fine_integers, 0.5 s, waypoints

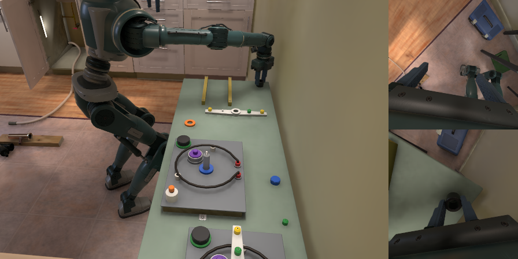R 628 -312 29, 0 0 -100, 99 13 0, 34. L 387 402 250, 0 0 -100, 0 -100 0, 110. Base. Camera -341 -1345 741, 40 70 -59, 87 -50 0
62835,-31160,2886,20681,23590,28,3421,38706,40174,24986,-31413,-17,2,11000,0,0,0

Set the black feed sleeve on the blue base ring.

48268,-34341,11484,19383,24632,-61,2927,38673,40166,25010,-31412,-18,-5,11000,5,-24,-3
